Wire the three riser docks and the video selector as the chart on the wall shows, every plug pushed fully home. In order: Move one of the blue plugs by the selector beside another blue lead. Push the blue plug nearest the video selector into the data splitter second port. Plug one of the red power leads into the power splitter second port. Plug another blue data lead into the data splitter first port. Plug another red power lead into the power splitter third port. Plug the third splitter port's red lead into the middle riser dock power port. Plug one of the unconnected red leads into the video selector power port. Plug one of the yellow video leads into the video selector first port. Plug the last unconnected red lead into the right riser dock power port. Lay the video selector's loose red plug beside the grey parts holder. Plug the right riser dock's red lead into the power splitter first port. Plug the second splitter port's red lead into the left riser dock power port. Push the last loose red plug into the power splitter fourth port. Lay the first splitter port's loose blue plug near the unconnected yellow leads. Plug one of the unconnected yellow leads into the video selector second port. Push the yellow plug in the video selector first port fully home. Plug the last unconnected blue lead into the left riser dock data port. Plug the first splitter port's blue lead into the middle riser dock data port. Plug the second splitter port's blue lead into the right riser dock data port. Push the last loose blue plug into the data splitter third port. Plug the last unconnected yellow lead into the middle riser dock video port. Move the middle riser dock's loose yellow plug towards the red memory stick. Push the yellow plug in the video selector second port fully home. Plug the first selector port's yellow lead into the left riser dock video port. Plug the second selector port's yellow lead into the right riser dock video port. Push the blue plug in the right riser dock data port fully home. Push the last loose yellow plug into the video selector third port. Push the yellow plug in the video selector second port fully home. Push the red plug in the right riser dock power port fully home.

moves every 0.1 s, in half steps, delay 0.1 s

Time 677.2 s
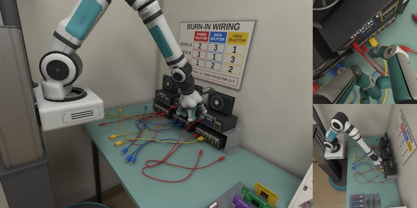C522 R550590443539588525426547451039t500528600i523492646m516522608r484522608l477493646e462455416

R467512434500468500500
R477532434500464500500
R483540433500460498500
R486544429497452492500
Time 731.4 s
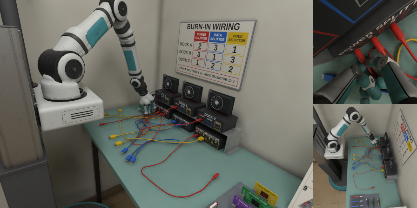C522 R501622530540588527428548450039t500528600i508504645m516522608r484522608l491504645e453478470

R508496503502500500500
R506496504
hold
hold
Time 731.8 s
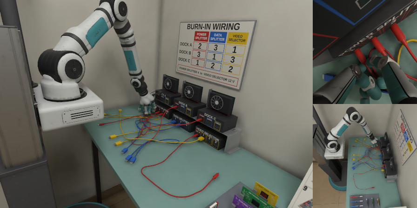C522 R501622530539588527428548450039t500528600i509505645m516522608r484522608l491504645e453478470

R502496500
R498496496
R498498496
hold
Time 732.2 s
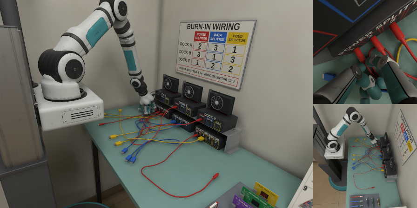C522 R500622530540588528428548450039t500528600i508503645m516522608r484522608l491503645e453478470

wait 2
Ri509497501l491497501
hold
Ri509497501l491497501
Ri509496500l491496500
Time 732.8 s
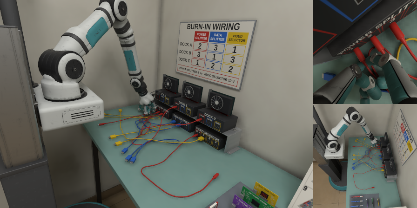C522 R501622530540588528428548450039t500528600i514500646m516522608r484522608l485500646e453478470

Ri506495500l495496500
Ri502495501l498496501
Rl500497501
hold
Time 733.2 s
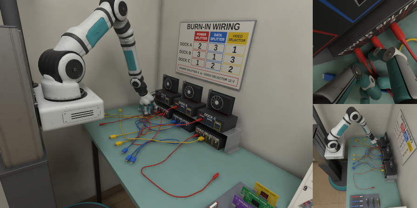C522 R501622530540588528428548450039t500528600i520495646m516522608r484522608l480495646e453478470

Rl501499500
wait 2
R485476487
R468452474500498500500
R451440464498486502500
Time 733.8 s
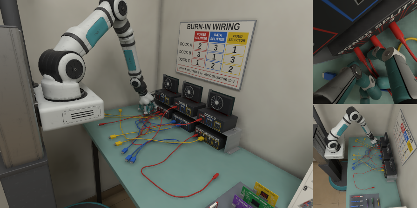C522 R498619529540588528428548450039t500528600i520494647m516522608r484522608l481494646e450473467

R445442458494472502500
R455456463490460501500
R468474472490450499500
R476484480490444499500
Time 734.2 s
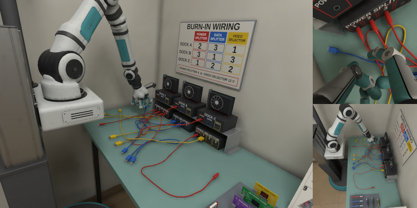C522 R488608521532589532442545432039t500528600i520494647m516522608r484522608l481494646e445462457

R478486482488444499500
R479488484490446497500
R479490484492446497500
R481490483494444496500
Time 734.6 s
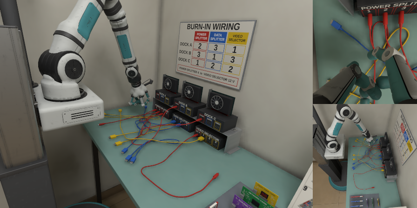C522 R482606518519592535477539411039t500528600i520494647m516522608r484522608l481494646e445459452

R480490481496444496500
R480492481496444496500
R479492484496444496500
R479494484496444496500
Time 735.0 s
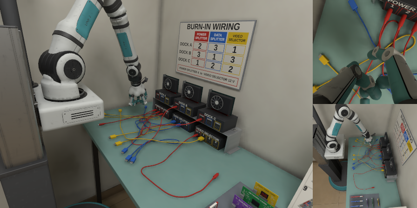C522 R478604515507593537517535408039t500528600i520494647m516522608r484522608l481494646e445458448

R479494484496442496500
R479494484498442496500
R478496482502444496500
R478498480504444498500
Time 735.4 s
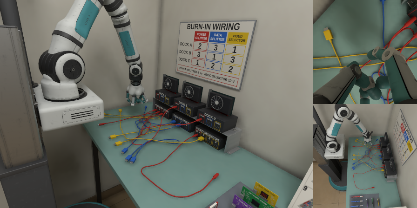C522 R473603512494594535556532424039t500528600i520494647m516522608r484522608l481494646e446457447

R476500480504444498500
R476502480504444496500
R474502478504444498500
R474504476504442500500
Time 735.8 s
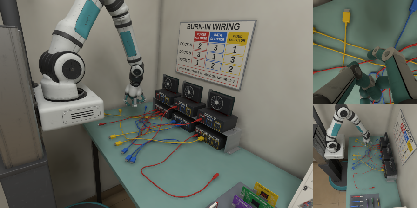C522 R467603508482593532583532455039t500528600i520494647m516522608r484522608l481494646e447457446

R474506476506442500500
R472508476506444500500
R472508474506444500500
R472508474504444502500
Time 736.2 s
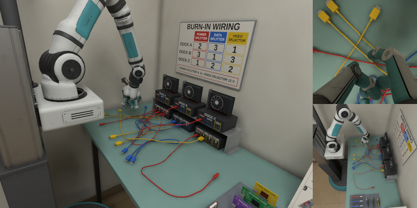C522 R461605503470592525595532496039t500528600i520494647m516522608r484522608l481494646e449459448

R470510474504444504500
R470512474504442506500
R470512474504442506500
R470512474503442508500
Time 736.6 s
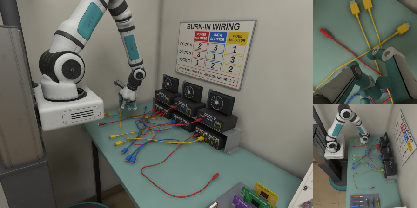C522 R454607497459590513586534538039t500528600i520494647m516522608r484522608l481494646e451462451

R468514476499442510500
R468516474497442512500
R468518474497442512500
R470518476495446510500
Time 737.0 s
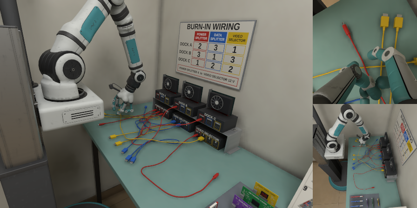C522 R447611492450586492558540571039t500528600i520494647m516522608r484522608l481494646e452467459

R472514480495452510500
R481510483495464508500
R487508487496476504500
R493502493498488502500
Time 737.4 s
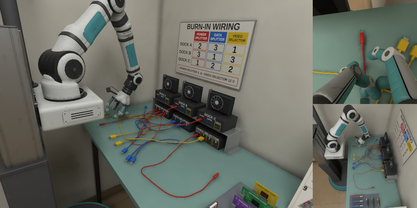C522 R441614488450582473530546584039t500528600i520494647m516522608r484522608l481494646e450472465

hold
R500498498
hold
hold
hold
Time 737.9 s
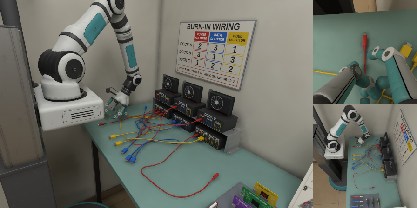C522 R441614487450582471527547584039t500528600i520494647m516522608r484522608l481494646e450472466

Rt500491528i500499482l499499482
Rt500476544i506498463l494498463
Rt500476537
Rt500481519
Ri504498495
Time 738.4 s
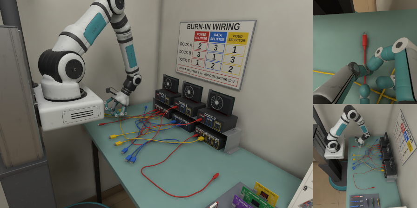C522 R441614487450582471527547584024t500506643i523493612m516522608r484522608l477493612e450472466

Ri502499498l498499498
hold
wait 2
Rt500487504i492503503
Rt500483505
